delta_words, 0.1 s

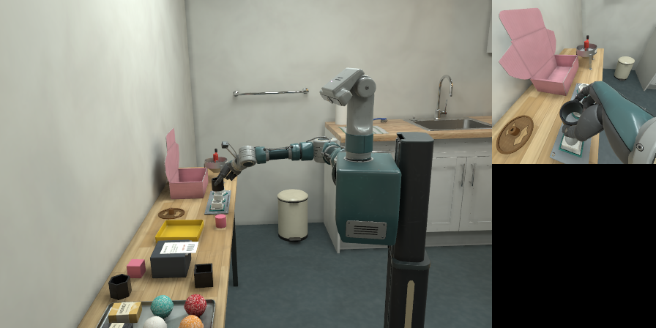R -149 550 1718, -67 74 2, 3 0 100, 32, tips 15 14 125, 15 77 125, 6 45 62, -10 43 56, -22 42 51. Base. Camera 1501, -1 27 96, 100 4 0

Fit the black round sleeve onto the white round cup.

R left 3 down 10 away 49 tipaway 1 cw 2 close 15t501518498i501482497m500499501r500500500l500500500 B500500500
